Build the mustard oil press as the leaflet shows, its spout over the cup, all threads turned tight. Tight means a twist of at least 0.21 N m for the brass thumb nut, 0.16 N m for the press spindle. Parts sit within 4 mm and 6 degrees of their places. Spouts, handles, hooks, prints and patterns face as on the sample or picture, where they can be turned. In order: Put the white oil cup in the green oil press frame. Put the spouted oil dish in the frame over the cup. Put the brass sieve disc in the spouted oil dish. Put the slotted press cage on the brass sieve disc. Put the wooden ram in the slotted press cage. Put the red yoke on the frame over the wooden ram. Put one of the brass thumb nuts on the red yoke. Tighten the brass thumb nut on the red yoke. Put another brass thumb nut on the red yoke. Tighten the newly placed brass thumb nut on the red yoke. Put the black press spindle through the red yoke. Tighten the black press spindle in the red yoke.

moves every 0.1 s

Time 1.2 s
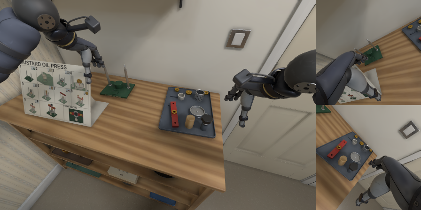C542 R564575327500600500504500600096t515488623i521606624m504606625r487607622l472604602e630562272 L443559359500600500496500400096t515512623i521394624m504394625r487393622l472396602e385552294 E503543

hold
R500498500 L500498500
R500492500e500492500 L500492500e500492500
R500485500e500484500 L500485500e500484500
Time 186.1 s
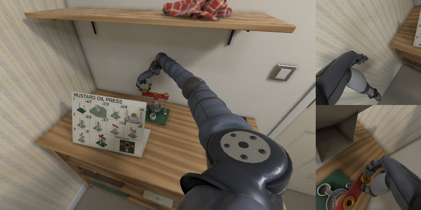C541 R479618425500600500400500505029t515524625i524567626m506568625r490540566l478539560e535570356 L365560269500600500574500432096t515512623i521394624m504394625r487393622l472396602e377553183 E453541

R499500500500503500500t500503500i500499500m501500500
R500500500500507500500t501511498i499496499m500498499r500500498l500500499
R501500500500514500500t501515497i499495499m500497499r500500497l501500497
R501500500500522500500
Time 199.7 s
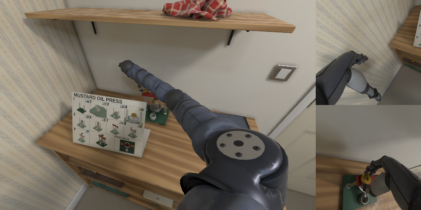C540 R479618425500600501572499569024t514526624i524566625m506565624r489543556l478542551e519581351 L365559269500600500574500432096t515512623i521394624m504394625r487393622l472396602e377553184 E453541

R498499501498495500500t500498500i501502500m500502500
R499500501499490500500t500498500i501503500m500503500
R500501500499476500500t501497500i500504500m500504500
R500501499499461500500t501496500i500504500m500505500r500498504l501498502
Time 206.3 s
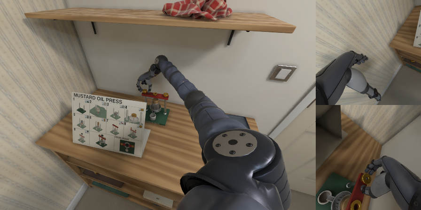C541 R479619425500600500403500525037t515520624i524572625m507573625r490540566l479539559e537582352 L365560269500600500574500432096t515512623i521394624m504394625r487393622l472396602e377553183 E453541

R499499499500480500500
hold
hold
hold
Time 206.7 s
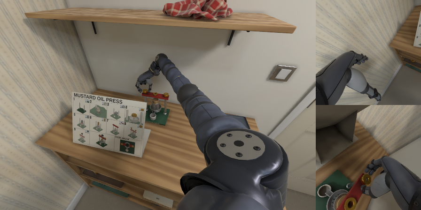C541 R479619425500600500400500507037t515520624i524573625m507573625r490540566l479539559e531576354 L365560269500600500574500432096t515512623i521394624m504394625r487393622l472396602e377553183 E453541

hold
Rt500501500i500499500m500498500
R499500500500501500500t500505500i500496500m500495500
Rm500495500
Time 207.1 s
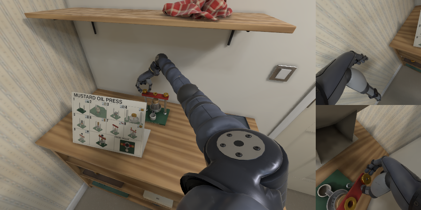C541 R479619425500600500400500507036t515521624i524572625m507572625r490540566l479539559e531577354 L365560269500600500574500432096t515512623i521394624m504394625r487393622l472396602e377553183 E453541

R501500500500502500500t500504500i500496500m500495500
R501499500500503500500t500499500i500496500m500495500
R500500500501505500500i500496500
R500500500500512500500t501509498i499498499m500496498l500500499
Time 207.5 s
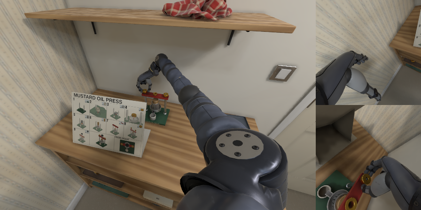C541 R479619425500600500401500512028t515523624i524566625m507566626r490540566l479539559e533578353 L365560269500600500574500432096t515512623i521394624m504394625r487393622l472396602e377553183 E453541

R500500500500521500500t502518496i499495498m499494497r500500497l500500497
R500500499500534500500t502516496l501500497e522529488
R499500499500545500500t502518495i499493498m500493497r500500497e511539483
R499500500500553500500t502519495i499491498m500492497r500500497l501501498e495540481
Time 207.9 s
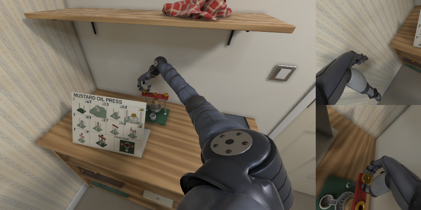C541 R479619425500600500417500555024t514526624i524566624m506565625r490540563l479539556e540590349 L365560269500600500574500432096t515512623i521394624m504394625r487393622l472396602e377553183 E453541

R499500500500557500500t503521493i498490497m500490496l500500498
R499500500500558499500t503523493r500500497l500500498e480517490
R499500500500557499500t504523493r500500497l500500498
R499500500500557499500i499490497l500501498
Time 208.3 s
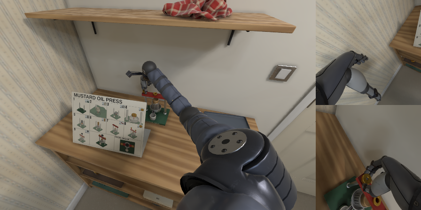C541 R479619425500600499484500599024t513527624i523565624m506565624r491540559l479540554e533599344 L365560269500600500574500432096t515512623i521394624m504394625r487393622l472396602e377553183 E453541

R499500500500558499500r499501498l500501498
R498500500500558499500
R498500500500556499500
R498499500500538498500t506523493r500501499l500501499
